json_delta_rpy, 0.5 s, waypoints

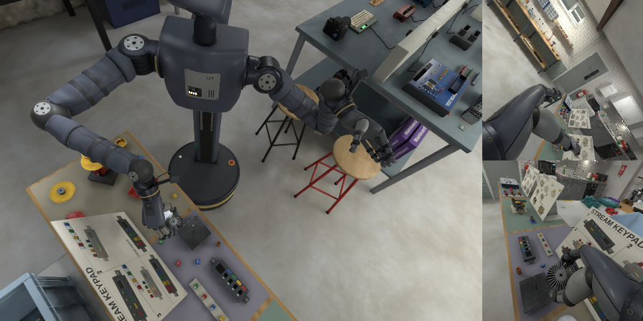R 574 -39 1024, 0 41 -91, 100 1 0, 51, tips 16 11 125, 24 77 125, 6 77 125, -10 42 56, -22 42 51. L 429 485 1369, 100 -9 -3, -8 -99 14, 96, tips 15 12 123, 21 -106 124, 4 -106 125, -13 -107 122, -28 -104 102. Base. Camera 751 85 1847, -47 10 -87, -5 99 14

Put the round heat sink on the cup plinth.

{"right": {"position": {"x": -4.1, "y": 45.2, "z": -4.4}, "grip": 0.37, "thumb": {"thumb_x": 1.3, "thumb_y": 19.1, "thumb_z": -2.1}, "index": {"index_x": -1.0, "index_y": -9.9, "index_z": -1.3}, "middle": {"middle_x": -0.1, "middle_y": -8.8, "middle_z": -2.0}, "ring": {"ring_x": -0.1, "ring_y": 0.6, "ring_z": -0.1}, "little": {"little_x": 0.4, "little_y": 0.0, "little_z": -0.1}}, "left": {"position": {"x": -0.2, "y": -0.1, "z": 0.1}}, "base": {"forward": 0.3, "left": 0.0, "turn_left": 0.0}}
